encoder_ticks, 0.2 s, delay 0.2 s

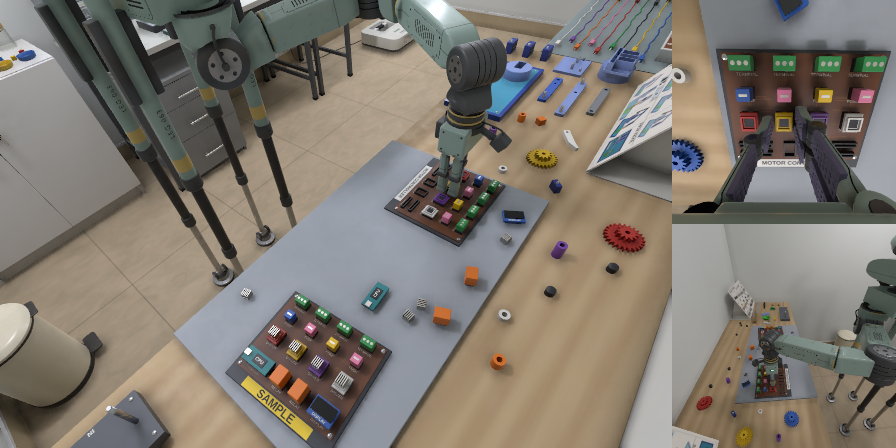R joints -62 100 94 98 80 85 -33, 737 117 42, 0 -1 -100, -4 -100 1, 27. Torso joints 614. Base. Camera 931 -441 570, -47 47 -75, 78 61 -10
1342,3187,3114,3162,2959,3014,1677,27,614,0,0,2048

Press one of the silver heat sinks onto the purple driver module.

1353,3202,3099,3144,2942,3031,1688,27,614,0,0,2048
